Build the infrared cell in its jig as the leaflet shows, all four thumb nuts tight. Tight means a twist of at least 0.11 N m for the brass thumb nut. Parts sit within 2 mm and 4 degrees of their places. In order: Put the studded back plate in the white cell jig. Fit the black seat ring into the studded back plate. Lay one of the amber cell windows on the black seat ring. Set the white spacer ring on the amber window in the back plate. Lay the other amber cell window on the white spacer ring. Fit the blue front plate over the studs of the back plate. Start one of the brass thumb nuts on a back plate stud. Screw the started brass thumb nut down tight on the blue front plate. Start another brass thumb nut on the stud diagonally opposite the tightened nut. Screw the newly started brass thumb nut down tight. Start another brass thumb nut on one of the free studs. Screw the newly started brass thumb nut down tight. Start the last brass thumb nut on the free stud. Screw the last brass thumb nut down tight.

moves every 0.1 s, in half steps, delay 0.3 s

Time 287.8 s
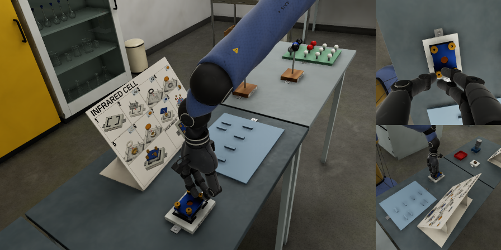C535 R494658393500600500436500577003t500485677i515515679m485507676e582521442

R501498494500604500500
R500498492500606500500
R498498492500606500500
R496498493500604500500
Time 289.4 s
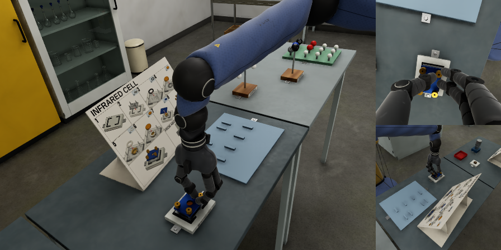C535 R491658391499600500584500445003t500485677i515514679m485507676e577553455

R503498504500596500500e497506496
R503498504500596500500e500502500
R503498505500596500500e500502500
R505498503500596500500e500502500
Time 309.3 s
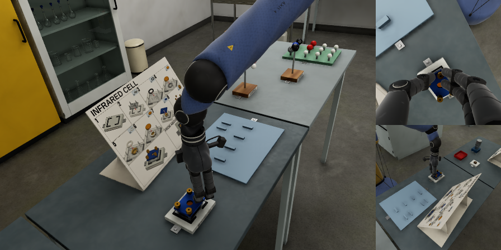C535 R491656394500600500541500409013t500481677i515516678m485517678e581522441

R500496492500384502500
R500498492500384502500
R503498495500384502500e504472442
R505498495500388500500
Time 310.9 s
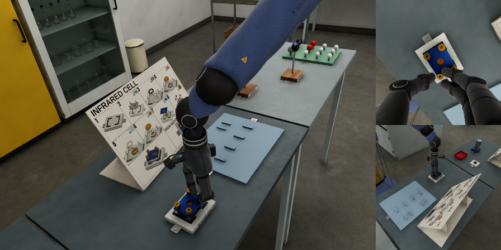C535 R492657392500600500458500591012t500482677i515516678m485517678e585504418

hold
hold
hold
hold
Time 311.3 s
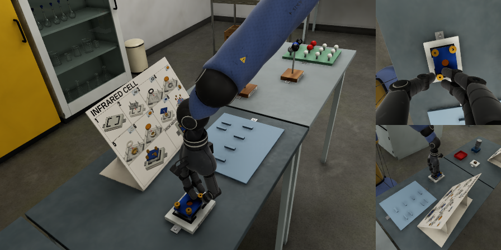C535 R493658392500600500435500576012t500482677i515516678m485517678e584506422

hold
Rt500503500i500498500m500497500e495512507
R502496498t500506500i500495500m500494500e495514513
R502496498500502500500e494514511
R502496498500510500500t500506499i500495500m500494499
R500496498500532500500t500500499i500495500m500494499
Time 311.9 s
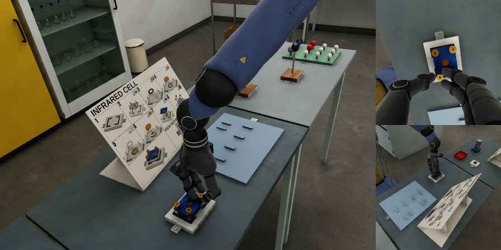C535 R493658392500600500435500576011t500482677i515516678m485516678e584507422

R500496498500558500500i500495500
R498498498500582500500t500503499i500499499m500499499
R498498498500600500500t500507498i500498498m500497498
R498498498500608500500t500508498i500498498
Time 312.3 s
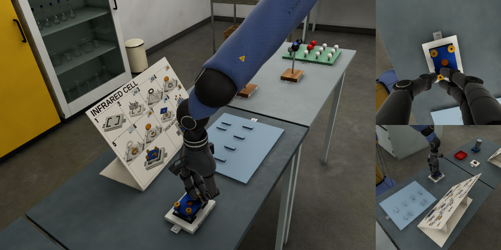C535 R493658391500600500449500586003t500486677i515511679m485510679e583509427

R498498500502608500500m500495498
R498498500500608500500i500497499m500494498
R496498501500610500500
R496498503500610500500
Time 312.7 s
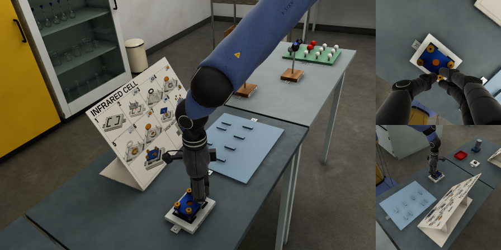C535 R492658391500600500511500599001t500487677i515510678m485511678e582516434

R498498502500608500500
R500498502500608500500e490548521
R501498504500608500500
R501498504500606500500
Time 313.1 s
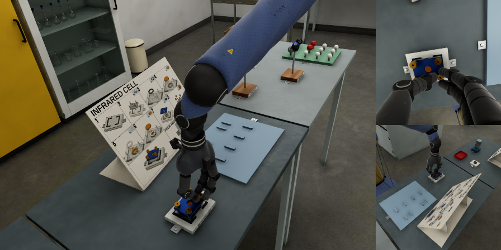C535 R491658392500600500586501552000t500488677i515509677m485511678e580529445

R501498504500604498500
R503498504500604498500e492542510
R505498503502604500500i500499500m500495498
R504498501502602500500
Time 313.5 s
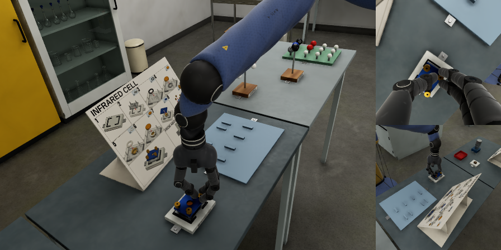C535 R491658392499600500599501484000t500488677i515509677m485511679e579535449

R504498501500600500500
R504500501500600500500
R506498501500600500500e498534509
R506498499500598500500t500504498i500497499m500493498
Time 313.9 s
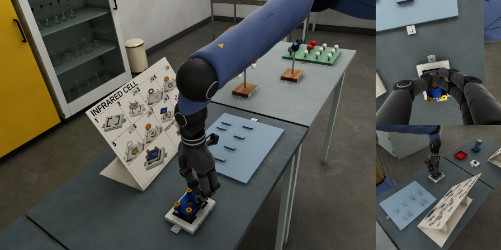C535 R491658393500600500551500414000t500488677i515510678m485512679e579546454

R505498497500598500500
R504500497500598500500
R504500497500596500500e496530501
R503500495500596500500
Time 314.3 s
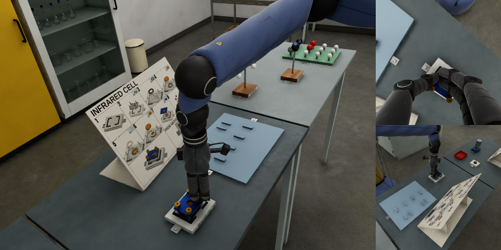C535 R492658394500600500489500401000t500490676i515510678m485513679e579551457

R501500496500596500500e497514496
R501500496500594500500e496504493
R501498496500594500500e496502493
R501500496500596500500e496502493
